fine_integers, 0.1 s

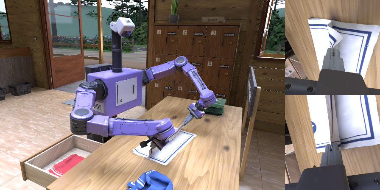R 438 -152 884, -49 42 -77, 84 0 -54, 2. L 450 206 893, -53 -11 -84, 84 -23 -50, 2. Base. Camera 910 -903 1414, -56 77 -29, 80 60 2
43825,-15214,88390,-18349,-16180,1190,179,44999,20594,89267,-21628,-17575,7301,168,0,0,0

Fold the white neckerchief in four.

45605,-15142,86363,-18277,-16044,1361,0,46916,20705,86940,-21478,-17478,7481,0,16,0,0
